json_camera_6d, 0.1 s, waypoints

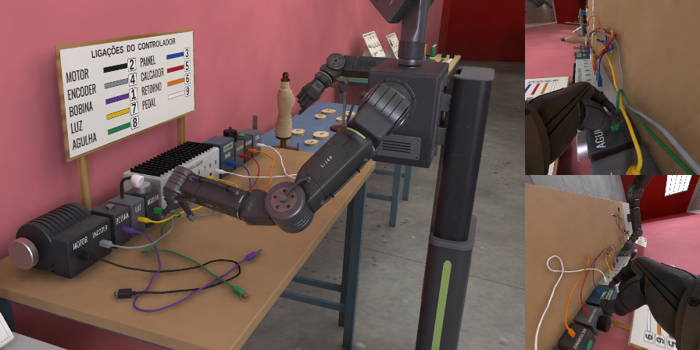R 138 -225 1958, -57 70 43, -29 31 -90, 14, tips 12 21 104, 13 58 105, 6 36 62, -8 34 55, -18 33 50. L -268 100 1534, -66 56 50, -39 32 -86, 0, tips 17 -36 104, 14 -50 105, 6 -37 54, -9 -36 48, -18 -34 44. Base. Camera 652, 2 -94 -33
{"right": {"position": [0.138, -0.225, 1.958], "rotation": [0.766, 0.642, -0.027, -0.293, 0.310, -0.904], "gripper": 0.014, "thumb": [0.012, 0.021, 0.104], "index": [0.013, 0.058, 0.105], "middle": [0.006, 0.036, 0.062], "ring": [-0.008, 0.034, 0.055], "little": [-0.018, 0.033, 0.050]}, "left": {"position": [-0.268, 0.100, 1.534], "rotation": [0.645, 0.764, -0.010, -0.390, 0.318, -0.864], "gripper": 0.000, "thumb": [0.017, -0.036, 0.104], "index": [0.014, -0.050, 0.105], "middle": [0.006, -0.037, 0.054], "ring": [-0.009, -0.036, 0.048], "little": [-0.018, -0.034, 0.044]}, "base": [0.000, 0.000, 0.000]}

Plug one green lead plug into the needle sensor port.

{"right": {"position": [0.137, -0.225, 1.957], "rotation": [0.767, 0.640, -0.034, -0.298, 0.309, -0.903], "gripper": 0.014, "thumb": [0.013, 0.021, 0.104], "index": [0.012, 0.057, 0.105], "middle": [0.006, 0.036, 0.062], "ring": [-0.008, 0.033, 0.055], "little": [-0.018, 0.033, 0.049]}, "left": {"position": [-0.276, 0.098, 1.538], "rotation": [0.641, 0.768, 0.005, -0.386, 0.327, -0.862], "gripper": 0.000, "thumb": [0.014, -0.051, 0.099], "index": [0.016, -0.035, 0.100], "middle": [0.006, -0.037, 0.054], "ring": [-0.009, -0.035, 0.049], "little": [-0.018, -0.034, 0.044]}, "base": [0.000, -0.001, 0.000]}
